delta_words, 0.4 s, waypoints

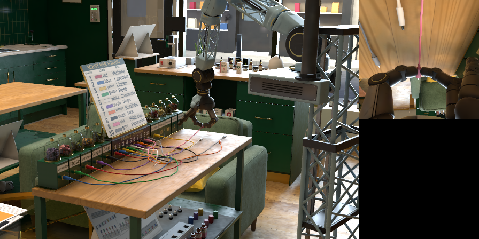R 128 645 2703, 2 98 20, -89 -7 45, 4, tips 0 -15 158, 30 116 164, 0 12 160, -30 115 165. Base. Camera 1569, 0 22 98, 100 -2 0

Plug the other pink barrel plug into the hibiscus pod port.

R right 2 up 40 near 5 tipaway 1 ccw 9 tipleft 3 close 4t500507496i500492505m500490495r500488508 B500500500
